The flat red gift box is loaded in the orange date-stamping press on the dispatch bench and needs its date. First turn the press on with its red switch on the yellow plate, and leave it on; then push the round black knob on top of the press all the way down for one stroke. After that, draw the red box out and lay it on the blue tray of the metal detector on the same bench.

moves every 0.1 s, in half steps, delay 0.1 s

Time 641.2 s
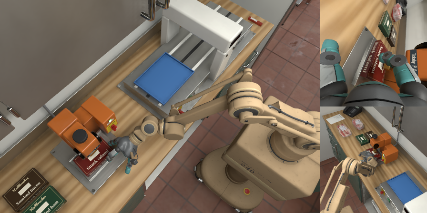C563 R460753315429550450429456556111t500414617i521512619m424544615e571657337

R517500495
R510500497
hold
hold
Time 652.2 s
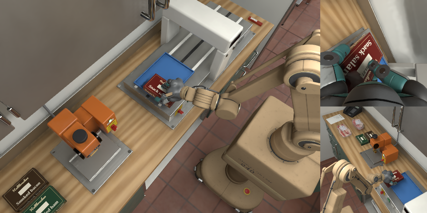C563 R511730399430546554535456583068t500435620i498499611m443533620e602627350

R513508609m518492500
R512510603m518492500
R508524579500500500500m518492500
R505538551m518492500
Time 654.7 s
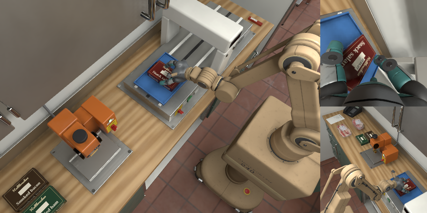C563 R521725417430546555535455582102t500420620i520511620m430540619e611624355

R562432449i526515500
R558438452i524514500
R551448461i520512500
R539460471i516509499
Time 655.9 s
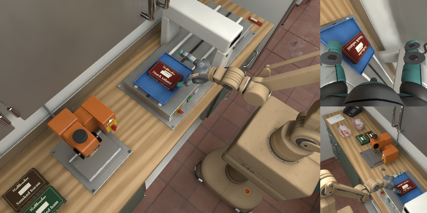C563 R536710406430546555536455582133t500419619i570540620m430540620e634614340

hold
hold
hold
hold
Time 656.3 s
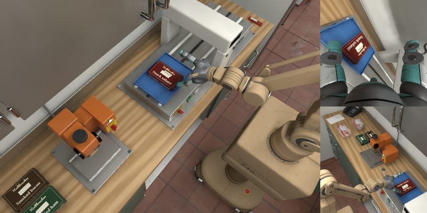C563 R535710406430546555536455582133t500419619i570540620m430540620e634614340

hold
hold
hold
hold
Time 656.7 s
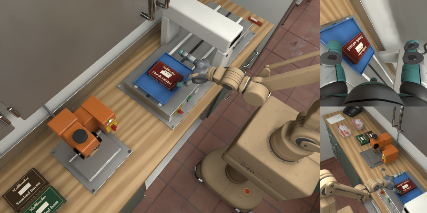C563 R535710406430546555536455582133t500419619i570540620m430540620e634614340

done
